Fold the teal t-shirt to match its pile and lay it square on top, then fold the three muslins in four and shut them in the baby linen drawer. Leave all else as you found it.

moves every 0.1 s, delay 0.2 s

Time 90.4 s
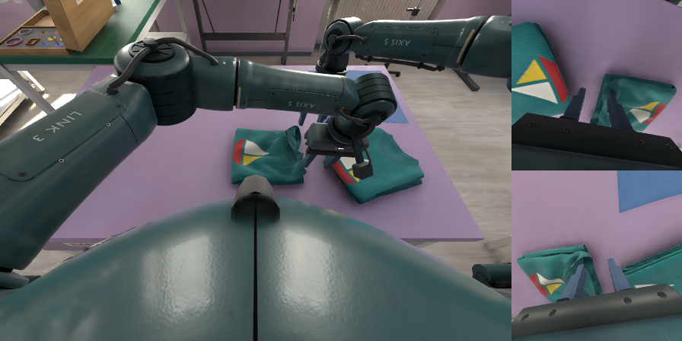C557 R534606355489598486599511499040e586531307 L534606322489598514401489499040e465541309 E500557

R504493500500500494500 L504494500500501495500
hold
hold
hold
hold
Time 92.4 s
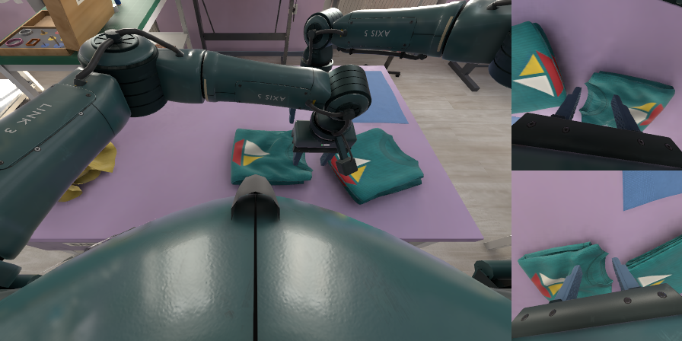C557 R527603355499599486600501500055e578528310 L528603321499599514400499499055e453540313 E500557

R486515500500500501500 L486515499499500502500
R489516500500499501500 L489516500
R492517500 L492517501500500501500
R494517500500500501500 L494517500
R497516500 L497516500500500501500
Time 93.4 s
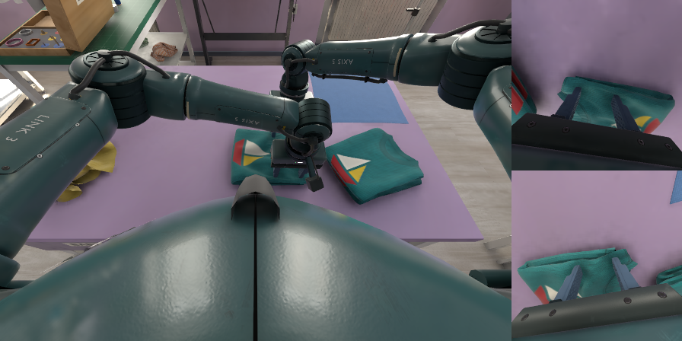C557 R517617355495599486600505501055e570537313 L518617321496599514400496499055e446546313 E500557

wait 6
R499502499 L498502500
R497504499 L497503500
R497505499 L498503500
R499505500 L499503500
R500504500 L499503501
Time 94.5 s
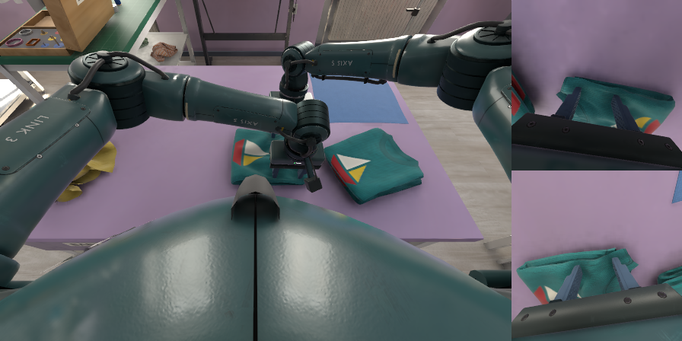C557 R516618354495599486600505501055e569538313 L517618321496599514400496499055e446547313 E500557

R500504500 L499503501
hold
R500503499 L500503500
R500504499
hold
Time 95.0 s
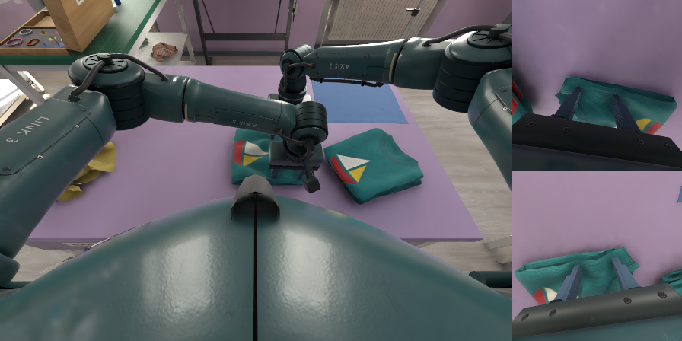C557 R516619354495599486600505501055e569539313 L517619322496599514400496499055e445547313 E500557

L499503501
R500504499
hold
R500504499500500501494 L499504500500499501494
R499505499
R498504500499500501492 L497503501500500501490
R497504500499500500500 L496503501
R497504499499500500495 L496504501500500501494
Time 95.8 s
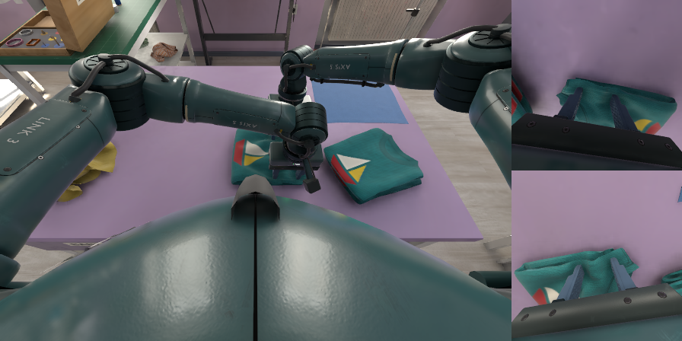C557 R516619354495599487600505501049e569539313 L517619322496599514400496499049e445547313 E500557

R496504499 L496504501
R497504500500500501494 L496503500500500501495
R496504500 L495504500
R497504500500500500495 L496504501499500501494
R497505499 L496503501
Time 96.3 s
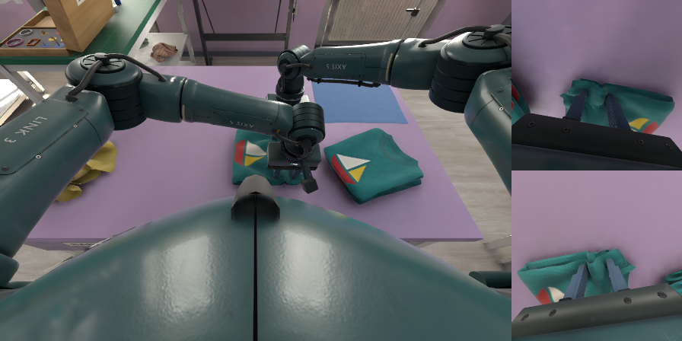C557 R514619354495599486600505501034e568539313 L516619322496599514400496499035e444547313 E500557

R497505500499500500494 L496504501500500501495
R497504500 L496504500
R497504500500500500495 L496503500500500500494
R497504499 L495504500
R496504499500500501493 L496504500499500501494
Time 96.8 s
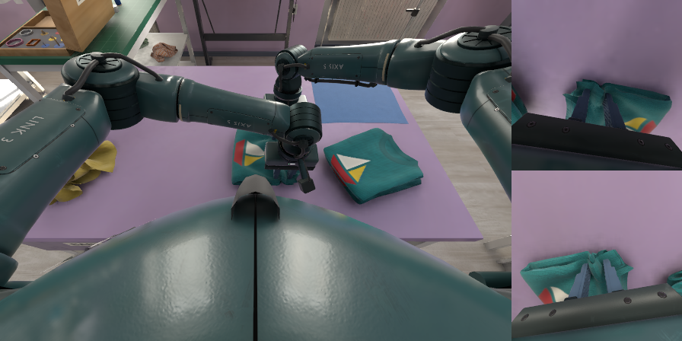C557 R513619355495599486600505500025e566539313 L515619322496599514400496499025e443547313 E500557

R496504500 L496504500
R497505500499500500492 L496504500500500501492
R495505499500500500492 L495504500500500500492
R495504499500500500495 L494504500499500500494
R496504500500500500495 L496504500499500500494
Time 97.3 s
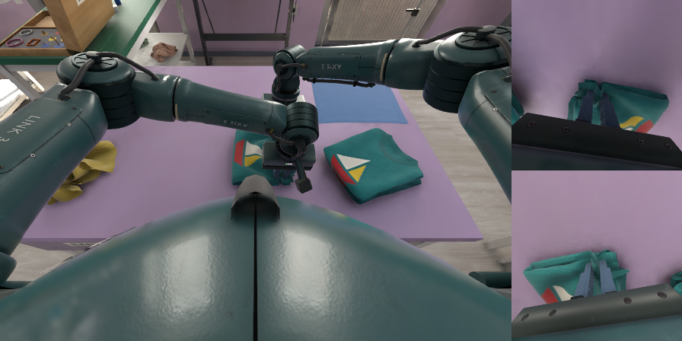C557 R512619355495599486600505500012e565539314 L513619322495599514400495499013e442547313 E500557

R498505500499500500495 L498504500499500501495
L498504500499500501495
L498504500499500501495
hold
L499504500500499500500
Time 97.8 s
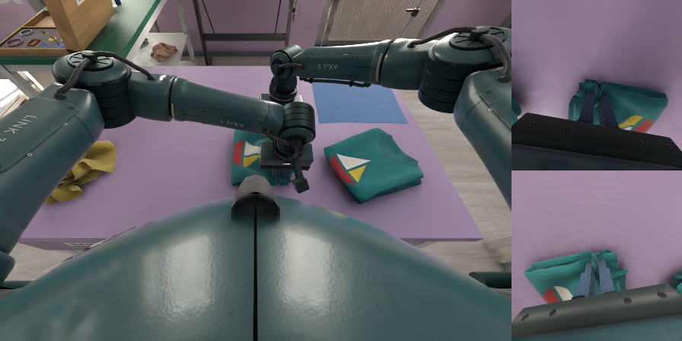C557 R510619355495599486600505500010e564539314 L512619322495599514400495500010e440547313 E500557

hold
hold
R499501500500500501500 L499500500499500501500
R499497500500500502500 L499496500
R499492500 L499492500499500502500
R500488500500500502500 L500488500500500502500
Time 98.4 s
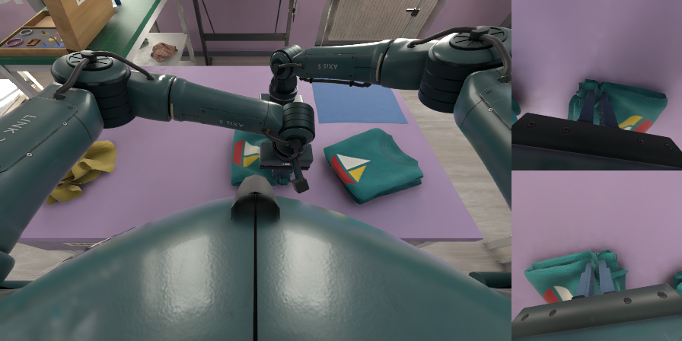C557 R510619354495599486600505500010e564539314 L512619322495599514400495499010e440546313 E500557

R499486500500500502500 L500486500500500502500
R500485500500500503500 L500484500500500502500
R499484500 L499484500500500502500
R499483500500500502500 L499484500500500502500
R498484500500500502500 L499484500500500503500
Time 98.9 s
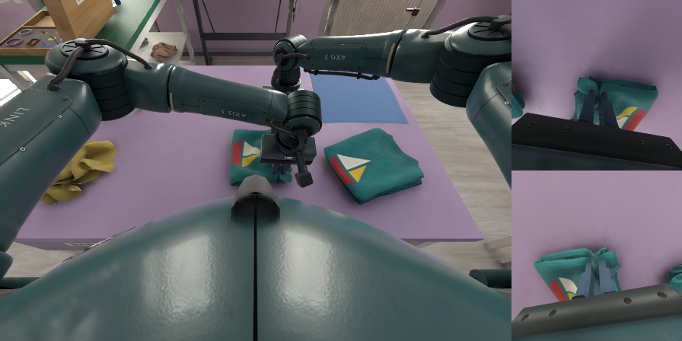C557 R510613354491599486600509500010e567536313 L511613322492599514400492499010e441543314 E500557

R498485500500500503500 L499485500499500503500
R498486500 L498486500
R498487500500500502500 L498488500500499502500
R498490500500500502500 L498490500
R499493500 L499492500500500501500
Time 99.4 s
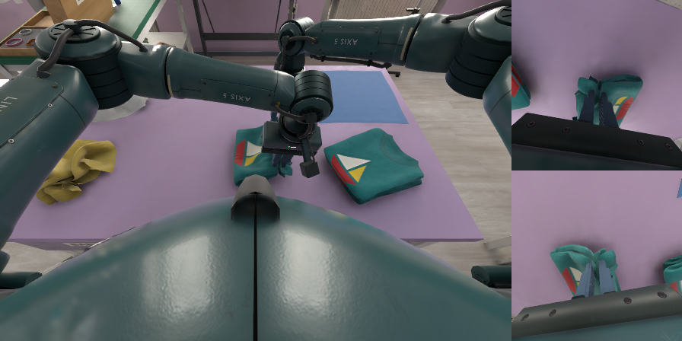C557 R509605354488598486599512500010e570533313 L511604322488598513401488499010e442538314 E500557

R500496500500500501500 L499495500
hold
hold
hold
R500500500
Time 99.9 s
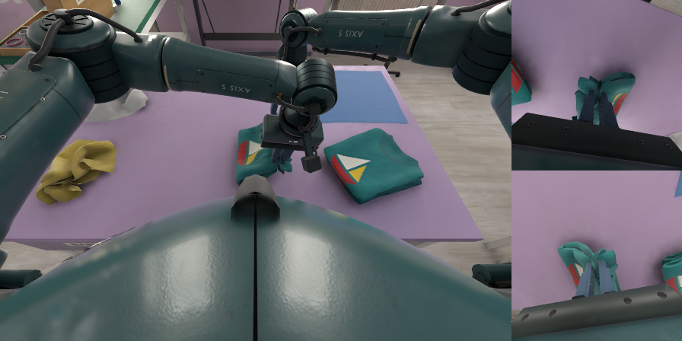C557 R509602354486598486599514500010e571531312 L510601322486598513401486499010e442536314 E500557

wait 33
R500495500500499500500 L500495500500499500500
R499490500500498500500 L500490499500497499500
R499486499501497500500 L500486499500496499500
R499485499501496500500 L500485499500496498500
R499483498500496500500 L500484499501496498500
R498482497500495501500 L500483498501496498500
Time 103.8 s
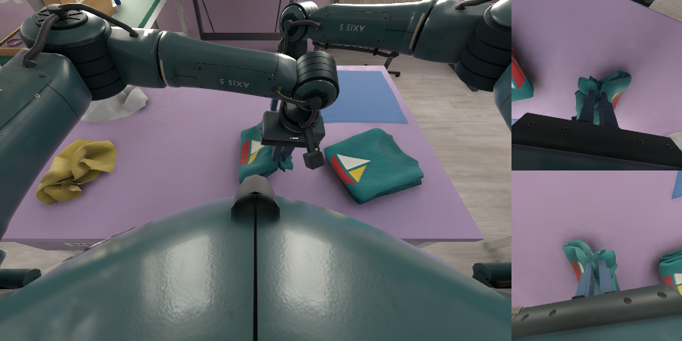C557 R509598354486598486599514502010e571530312 L510598321487598513401487496010e442534314 E500557

R498481496500495501500 L501481497500495498500
R499481495500495500500 L502481496500494497500
R499480494501494500500 L503481494500494497500
R499481492501493500500 L503480493501494497500
R499481490501494500500 L505480492501494497500
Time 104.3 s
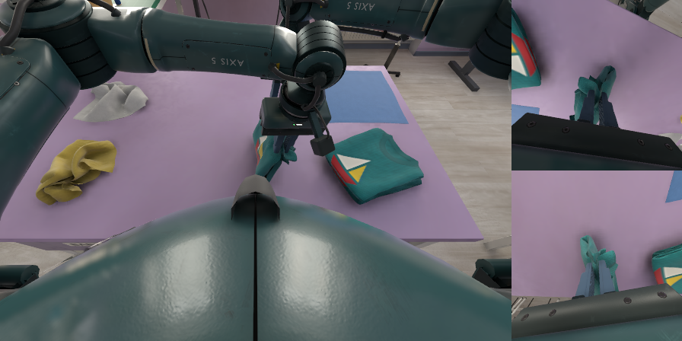C557 R508589352487598486598515510010e572525312 L510588320490599512401492488009e440530314 E500557

R498481489500494500500 L505481491500494497500
R498482489500494500500 L506483490500494497500
R499483488500493500500 L507483490501494497500
R500485487500494500500 L507485489501494498500
R499485486501494500500 L507486488500494498500
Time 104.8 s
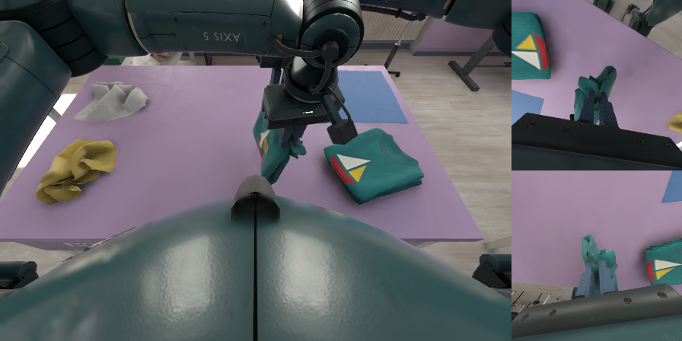C557 R507579347489598486597514521010e574520310 L513579316494599513403497477009e440526314 E500557

R498487486501495500500 L508487488500494497500
R499488486500495500500 L508488489500495497500
R499490487500495500500 L507490489500496497500
R499491488500495500500 L507492489501496498500
R499492489500496500500 L507493490501496498500
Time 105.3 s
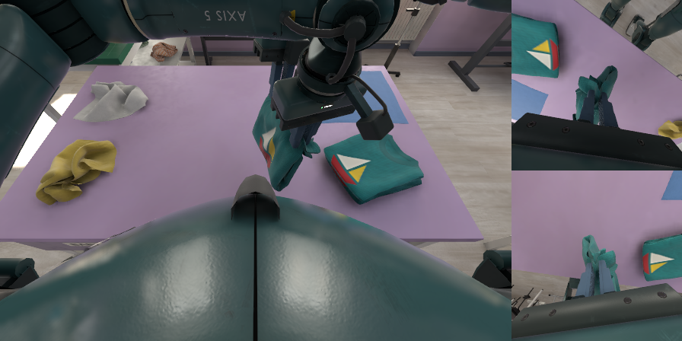C557 R507572341490599486594514530010e576516309 L516572311497599513405501469009e443522313 E500557

R500493490500497500500 L506494492500497499500
R500497494 L503496495500498499500
hold
hold
hold
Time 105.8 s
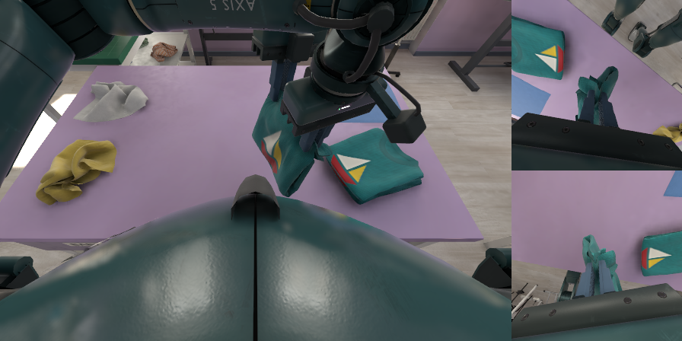C557 R507568335491599486592513536010e578514308 L519568305499599514407505463009e446520313 E500557

R500500500
B500497500
B500491500
B500484500
B500478500
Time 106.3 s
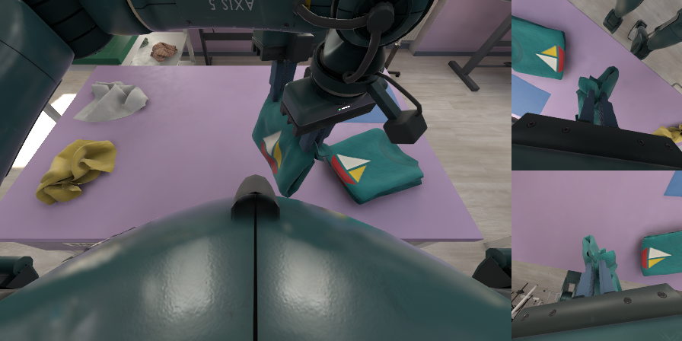C557 R507568335491599486592513536010e578514308 L519568305500599514407505463009e446520313 E500557

B500472500
B500468500
B500465499
B500465499
B500465500
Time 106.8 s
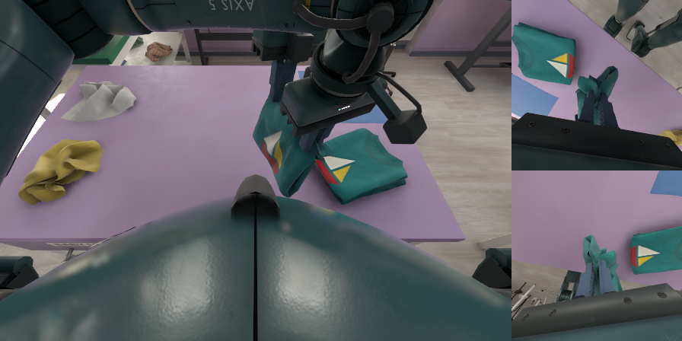C557 R507568335491599486592513536010e578514308 L519568305500599514407505463009e446520313 E500557

B500467500
B500470500
B500474500
B500480500
B500487500
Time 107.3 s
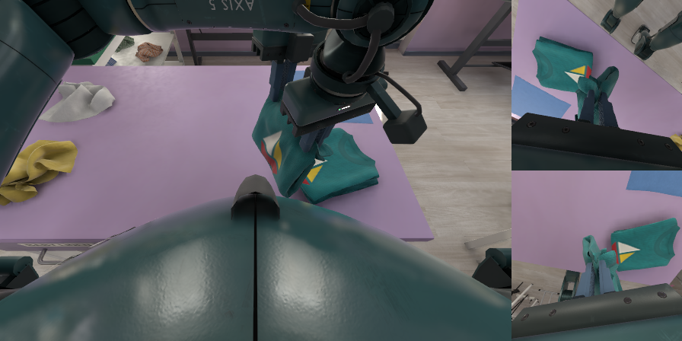C557 R507568335491599486592514536010e578514308 L519568305500599514407505463009e445520313 E500557

hold
hold
hold
hold
hold
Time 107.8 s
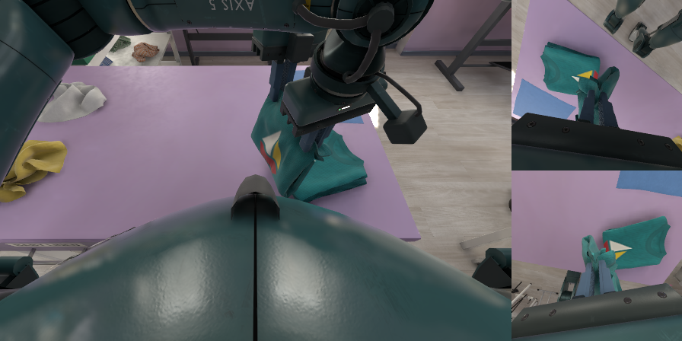C557 R507568335491599486592514536010e578514308 L519568305499599514407505463009e445520313 E500557

hold
hold
hold
hold
R505501502 L505501502
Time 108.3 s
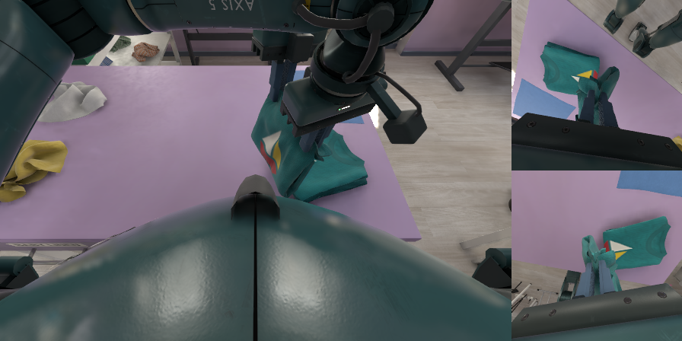C557 R507568335491599486592513536010e578514308 L519568305500599514407505463009e445520313 E500557

R510501503 L510501504
R514503505 L514503505
R514505505 L514505505
R512509505 L512509505
R510511504 L510511505
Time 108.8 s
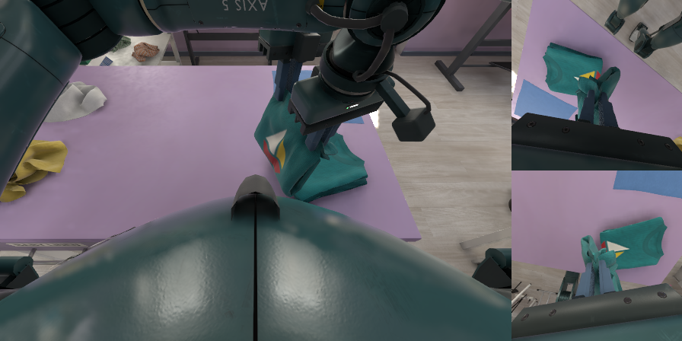C557 R510569336491599486592514536010e580514307 L523568307499599514407505463009e448520312 E500557

R508513503501499500500 L508513503
R506514502 L506514502
R503514501 L503513501
R501512501 L502512501
R502509501 L502509501500500499500
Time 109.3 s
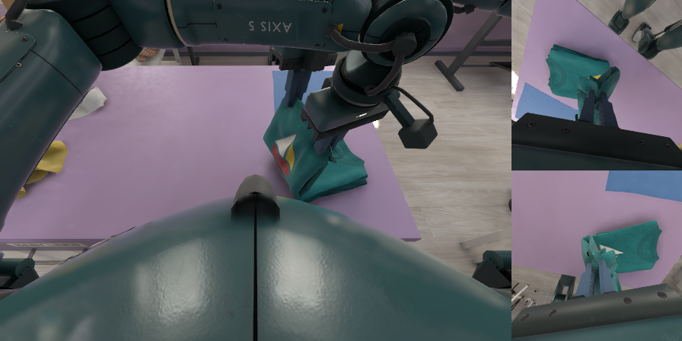C557 R515575338491599486592513537010e584517306 L528574308500599514407505463009e453523312 E500557

R504507502 L504507502
R505506502 L505506502500499499500
R506506503 L506506502500499499500
R507507503 L507507503
R509508503 L508508504500500499500
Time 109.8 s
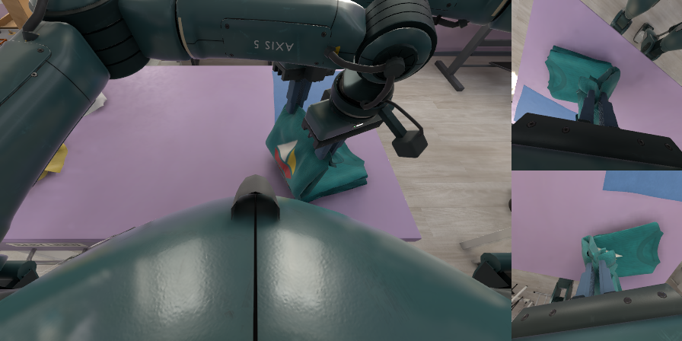C557 R517580339491599486592513537010e585520306 L529579309501599514407506463009e454526312 E500557

R510509504500500499500 L509509504500500498500
R510510504 L511510504
R511511505500499499500 L511511504500500498500
R512512505 L512512505
R513513505 L513513505500500498500
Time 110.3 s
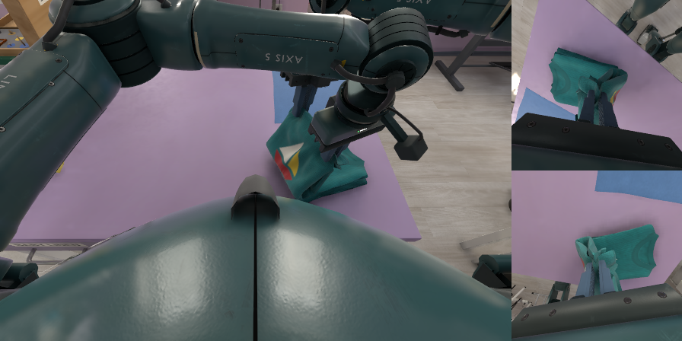C557 R521584341492599486592512536010e587522306 L534583311503599514407508463009e457528312 E500557

R513513505 L513513505
R512514505500500499500 L512514505500500498500
R512515505 L512515505500500498500
R512516505 L511516505
R511516504 L511516504500499498500
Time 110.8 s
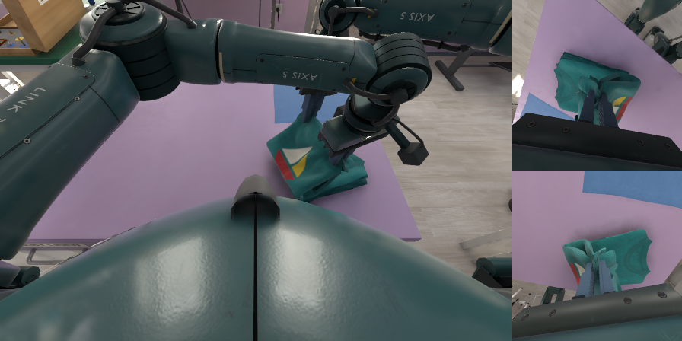C557 R527590343493599486592512537010e590525305 L540589313505599513408509463009e462533311 E500557

R509515504 L510516504
R508515503500499499500 L508515504501500498500
R508515503 L507515503
R507515503 L506515503500500498500
R505514502 L505514502
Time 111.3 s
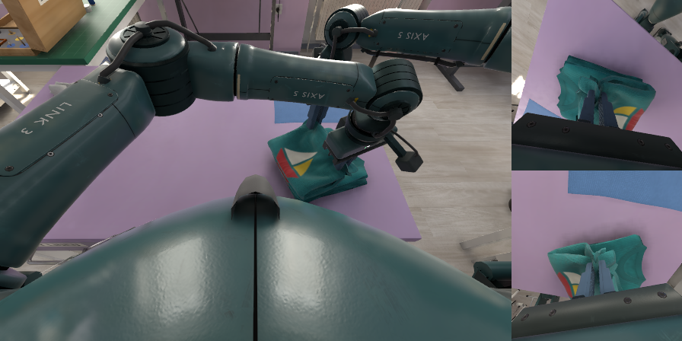C557 R533599346494599486592511537010e591529304 L546598316508599514408512463009e466537309 E500557

R503513501 L503513501
R503512501 L502512501500500499500
R502510501 L502510500
R501506501 L501506501
L501503500
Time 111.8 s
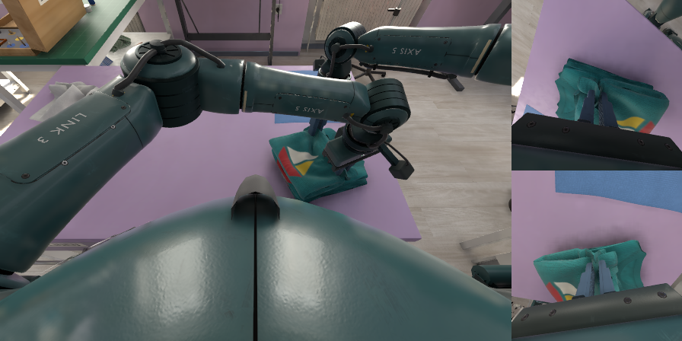C557 R535605347494599486592511537010e592533304 L548605317510599514408514463009e467541308 E500557

hold
hold
R502501501501500499510 L502500501500500500510
R503499501500500499514 L503499501500500500515
R504499501500500500500 L504499502
